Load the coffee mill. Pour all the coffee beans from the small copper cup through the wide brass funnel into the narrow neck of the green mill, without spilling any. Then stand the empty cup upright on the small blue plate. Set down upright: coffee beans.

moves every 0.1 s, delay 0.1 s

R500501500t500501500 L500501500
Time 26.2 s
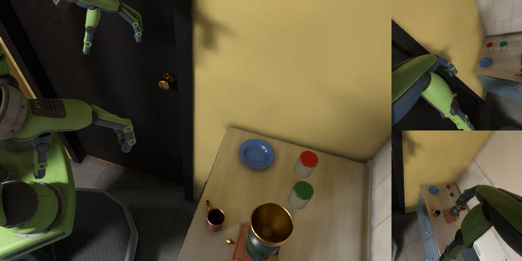C553 R453611322500600500591500542118t515472641i523610644m506610644e355609300 L445631422500600500410500457118t515527641i523390644m506390644e343600462

R502503501501500501500t500504502i500495500m500495500
R507508503503501503500t500505502
R515515507507502505500t500508502i500495500m500495500
R523523510510504508500t500506501i500495500m500495500
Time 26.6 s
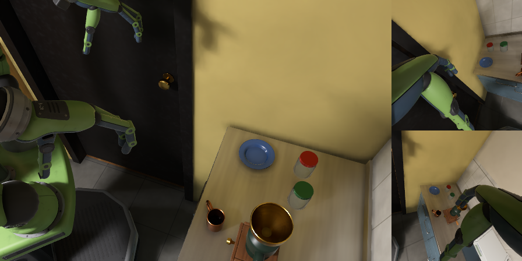C553 R454612322499600501591501542116t515475642i523606644m506607644e356609300 L445631422500600500410500457118t515527641i523390644m506390644e343600462

R532532514513506510500i500495500m500495500
R539540517516508511500t500502501m500498500
R543546520518510511500t500510502i500493501m500496500
R545550521519511510500t500502500i500498500m500499500
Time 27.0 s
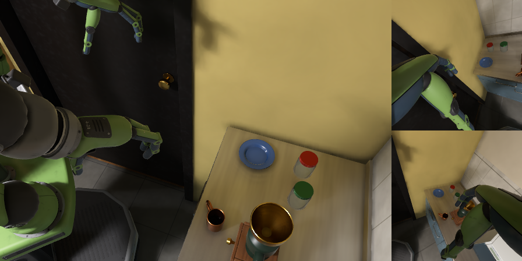C553 R464622328488598517593505536104t515482644i523600644m506602644e362608301 L445631422500600500410500457118t515527641i523390644m506390644e343600462

R545552522518513509500t500506501i500496500m500497500
R545553523518514507500t500494498i500503499m500501500
R544553523517516505500i500503500
R542554524517517503500m500501500
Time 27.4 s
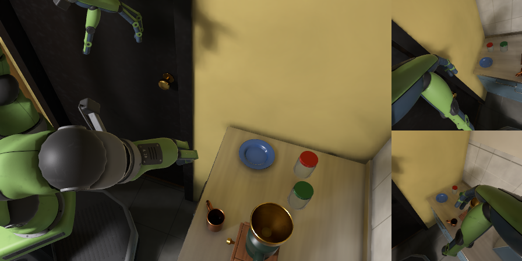C553 R479638336482591539597509524099t515485644i523598644m506600644e371606302 L445631422500600500410500457118t515527641i523390644m506390644e343600462

R540554524516518502500
R539555525516519501500
R537553525515521500500
R534553524514522500500
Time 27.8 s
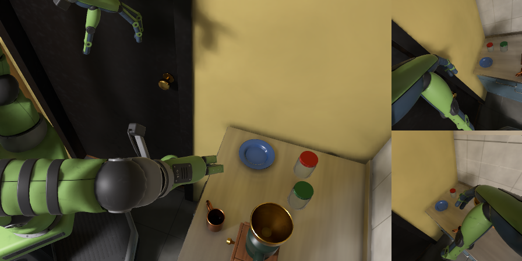C553 R491653344488582555599509509104t515482643i523600644m506600644e378605303 L445631422500600500410500457118t515527641i523390644m506390644e343600462

R531550523513522499500
R528549523512522499500
R525547523511523499500
R522547521509524500500
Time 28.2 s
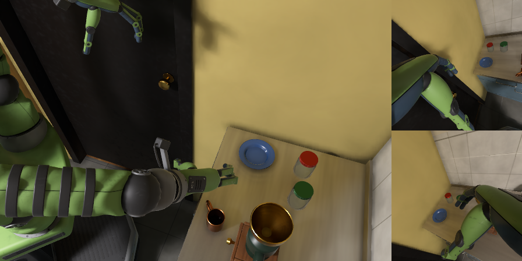C553 R503669352502573569599509487104t515482643i523600644m506600644e385605304 L445631422500600500410500457118t515527641i523390644m506390644e343600462

R519545519508524501500
R517543518507524501500
R515542516507524501500
R512541514506525501500
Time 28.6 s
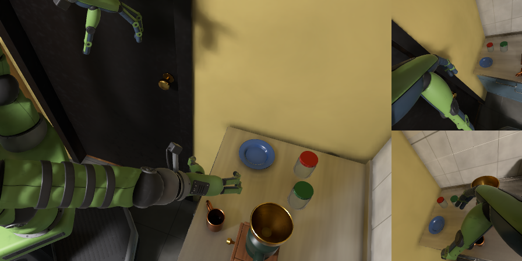C553 R511683359521566572592513463104t515482643i523600644m506600644e392604307 L445631422500600500410500457118t515527641i523390644m506390644e343600462

R510540512505525501500
R508539509503525502500
R506537507502525502500
R504535506501525502500
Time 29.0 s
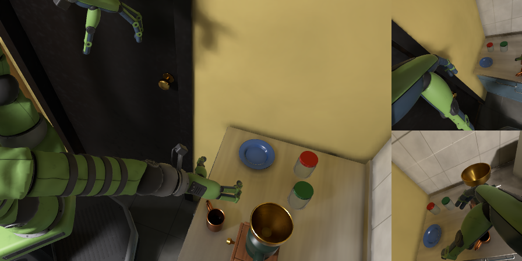C553 R517697363542561567576517437104t515482643i523600644m506600644e401605310 L445631422500600500410500457118t515527641i523390644m506390644e343600462

R502533505500525502500
R501532503499526502500
R500530502498525502500
R500528501498525501500
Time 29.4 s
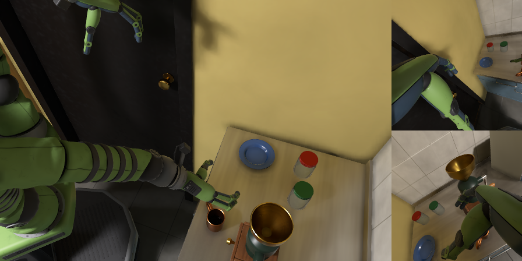C553 R519707364557562553555519419104t515482643i523600644m506600644e411606315 L445631422500600500410500457118t515527641i523390644m506390644e343600462

R499525500497525501500
R499523500497525501500e536512524
R498522500496525501500
R498521500496525501500
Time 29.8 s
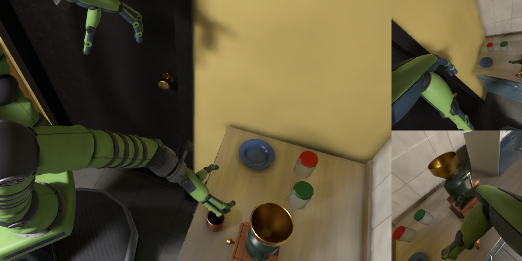C553 R520715362569564534530517406104t515482643i523600644m506600644e422609323 L445631422500600500410500457118t515527641i523390644m506390644e343600462

R497520500495525500500
R496518500495525500500
R496517501495525499500
R495516501494525500500
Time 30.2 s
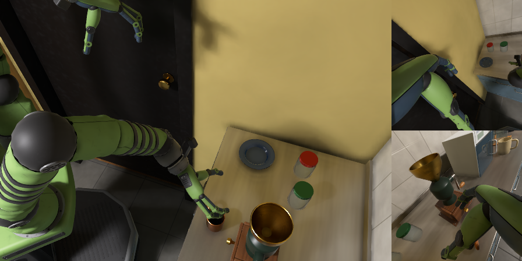C553 R519721361574566513506513401104t515482643i523600644m506600644e434614332 L445631422500600500410500457118t515527641i523390644m506390644e343600462

R495516502494524500500
R494516502494524500500
R494516502494524499500
R494515502494525499500
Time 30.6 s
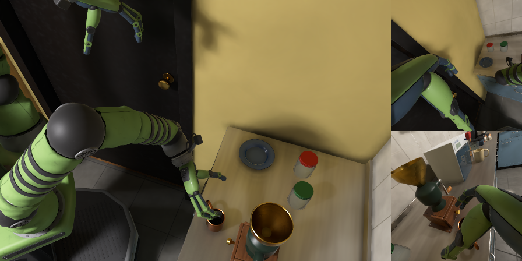C553 R518727360574565485475506403104t515482643i523600644m506600644e443621343 L445631422500600500410500457118t515527641i523390644m506390644e343600462

R494515503494525499500
R494515503494525500500
R495516503494524500500
R495517503495524500500
